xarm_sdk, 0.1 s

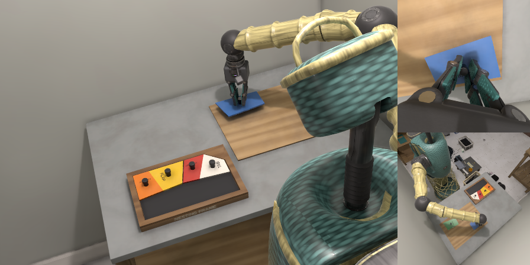R 913 -168 64, 0 0 -100, 59 81 -1, 17. Camera -425 404 1129, 74 -22 -64, -39 -91 -14
arm.set_servo_cartesian([913.3, -167.9, 64.0, -179.7, 0.0, 144.0])
arm.set_gripper_position(128)

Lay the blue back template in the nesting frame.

arm.set_servo_cartesian([901.9, -151.6, 90.6, -179.7, 0.0, 137.5])
arm.set_gripper_position(2)
